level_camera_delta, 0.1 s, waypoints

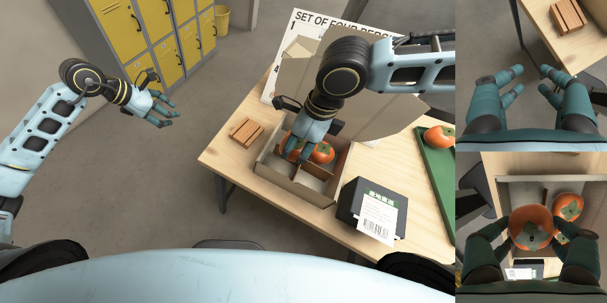R 176 394 247, 2 100 0, 52 -1 85, 58, tips 19 -37 131, 19 37 131, -19 33 131, -19 -33 131. L -174 420 384, 54 79 28, 46 0 -89, 23, tips 19 20 131, 19 -19 131, -19 -20 131, -19 20 131. Base. Camera 526, 0 86 51, 100 0 0

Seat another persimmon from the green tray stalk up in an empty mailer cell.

R483512502500500502486t500506499i500489498m500492499r500507499 L501500500500501500499t500499500i500500500m500500500r500500500 B500500500
